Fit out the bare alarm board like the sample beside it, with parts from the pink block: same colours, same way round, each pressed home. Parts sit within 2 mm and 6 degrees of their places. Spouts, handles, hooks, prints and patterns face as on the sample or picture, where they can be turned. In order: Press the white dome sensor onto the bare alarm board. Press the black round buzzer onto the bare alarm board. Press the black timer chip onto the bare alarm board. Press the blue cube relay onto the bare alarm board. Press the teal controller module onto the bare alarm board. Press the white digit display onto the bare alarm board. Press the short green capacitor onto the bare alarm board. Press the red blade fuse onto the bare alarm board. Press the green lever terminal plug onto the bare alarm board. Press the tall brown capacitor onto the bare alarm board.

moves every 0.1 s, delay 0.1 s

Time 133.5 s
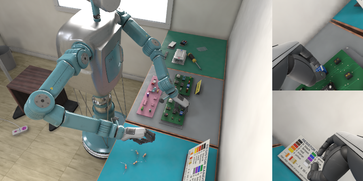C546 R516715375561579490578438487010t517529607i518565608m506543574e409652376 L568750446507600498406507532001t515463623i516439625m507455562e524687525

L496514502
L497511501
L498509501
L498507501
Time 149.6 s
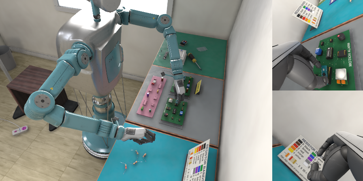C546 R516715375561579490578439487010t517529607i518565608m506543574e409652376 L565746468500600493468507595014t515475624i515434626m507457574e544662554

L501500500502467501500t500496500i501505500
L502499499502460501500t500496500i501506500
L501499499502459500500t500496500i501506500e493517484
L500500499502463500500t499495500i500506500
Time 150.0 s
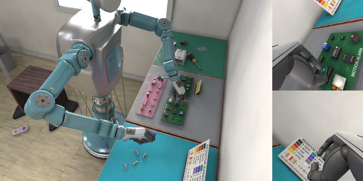C546 R516715375561579490578439487010t517529607i518565608m506543574e409652376 L565746468501600496427503568006t515470624i516442626m506457574e541673554

L500500499502470500500t499495500i500506500
L500501500501479500500t500495500i501505500
L500500500501488500500t500495500
L500500500501495500500t500495500
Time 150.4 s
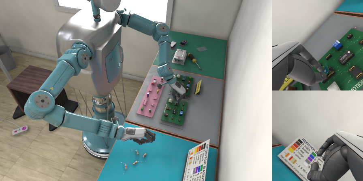C546 R516716375561579490578439487010t517529607i518565608m506543574e409652376 L565746468502600498407502537000t515465624i516447626m506457574e540675548

Lt500495500i500501500
hold
Lt501495498i501506498
Lm500500497
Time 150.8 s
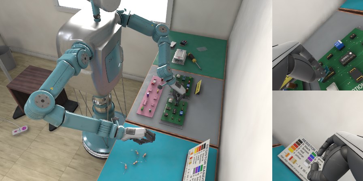C546 R516716375561579490578439487010t517529607i518565608m506543574e409652376 L565746468502600499406502533000t515460625i517448626m506457574e539676547

Lt500496499i500504499
Lt500496499i499501500
Lt501495499i500501500
Lt501494498i501503499
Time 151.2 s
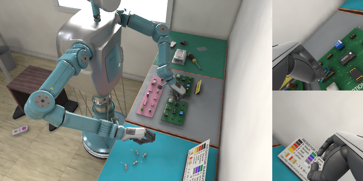C546 R516716375561579490578439487010t517529607i518565608m506543574e409652376 L565746468502600499406502533000t515461625i517450625m507457571e539676547

Lm500500499
Lm500500498
L500502500
L500503500m500500498
L500505500t500496499
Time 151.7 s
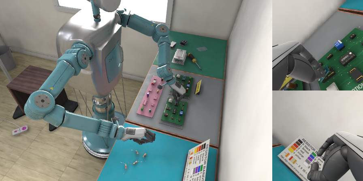C546 R516715375561579490578439487010t517529607i518565608m506543574e409652376 L565746468502600499406502533000t515460624i517449626m507457569e539676547

L500505500
L499506500t501495498i501507497
L499507501t501492497
L499508501t501491497i501508497
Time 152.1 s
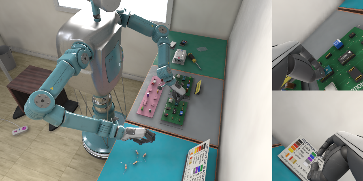C546 R516715375561579490578439487010t517529607i518565608m506543574e409652376 L565748468502600499406502533000t515460624i517449625m507457568e539677546

L498510502t501490497i501509497m500499498e500502499
L498511502t501489497i501511497
L498513502t502488497i502512496m500499498
L498514502t502488496i502513495m500500498
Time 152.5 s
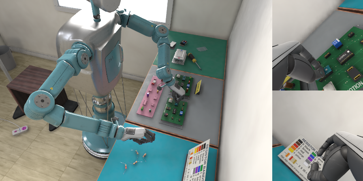C546 R516716375561579490578439487010t517529607i518565608m506543574e409652376 L565749467502600498406503533000t514459624i517449625m507456567e539677546

L497514502t502490497i502512496m500500498
L497516503t502493498i501509497m500500499
L497518503m500500501
L496520503501499502500t503491497m500500502
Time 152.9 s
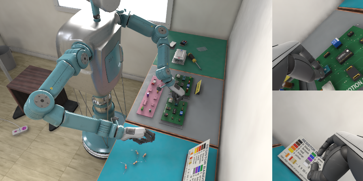C546 R516715375561579490578438488010t517529607i518565608m506543574e409652376 L565749467503600498406504533000t513460625i517451625m507456565e539678546

L501501500500500500500t503490497i502509497
L501501501501500501500t503489496i502510496
L501501500501500501500t502496499i500502499m500501502
Lt503485495i502513495m500501500
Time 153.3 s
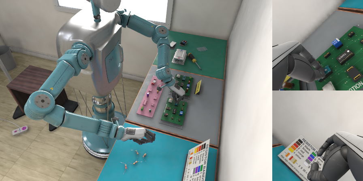C546 R516716375561579490578439487010t517529607i518565608m506543574e409652376 L565749467503600498406504533000t514461625i518451625m507456567e539678546

Lt502484495i502515494m500500498
Lt502487496i500513495
Lt502492497i497506497
Lt502494498i498504498m500500501
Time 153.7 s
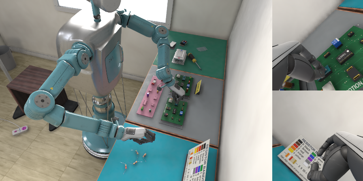C546 R516715375561579490578439487010t517529607i518565608m506543574e409652376 L565749467503600498406503533000t513459625i520452625m507456566e539678546

Lt502499500i498497501m500500502
Li499496501m500500504
Lm500501505
L500498502500500501500t502500500i500497501
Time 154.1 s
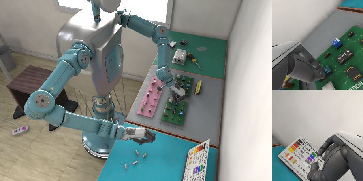C546 R516715375561579490578439487010t517529607i518565608m506543574e409652376 L565749467503600498406503533000t513461625i517450625m507456567e539678546

L500494501t502506500i499490502m500500504
L500487500t502512500i498483501m500500503
L499479500t501513499i498483499m500500503
L499480503500505500500
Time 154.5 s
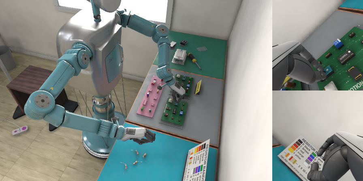C546 R516715375561579490578439487010t517529607i518565608m506543574e409652376 L565746468502600498406502533006t515468625i516439627m507457573e540675548

L496488506500512500500i499494499e507488515
L493496512500522500500e508487526
L489499519500531500500
L487500524500538501500
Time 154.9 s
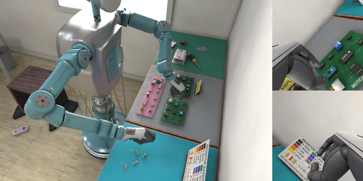C546 R516716375561579490578439487010t517529607i518565608m506543574e409652376 L563741471502600498415503553016t515475624i515431625m507457574e543670558

L485501525500542501500
L486500523500541501500e503476530
L486500522500538501500e503469518
L488500520500535501500e504462503
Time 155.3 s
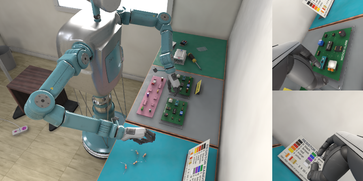C546 R516715375561579490578438487010t517529607i518565608m506543574e409652376 L557741480500600498452502588016t515475624i515431625m507457575e544665569

L491500517499528501500e503468497
L495499513499522500500e500487504
L495499511500520500500e498511513
L493500511500521500500e496527519
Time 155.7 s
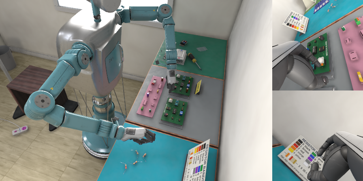C546 R516715374561579490578438487010t517529607i518565608m506543574e409652376 L553741488499600497495503600016t515475624i515431625m507457575e544655573

L490501515500528501500e492538522
L487500521500537501500e492534517
L485500525499542500500e494523508
L485500525499544500500e498513498
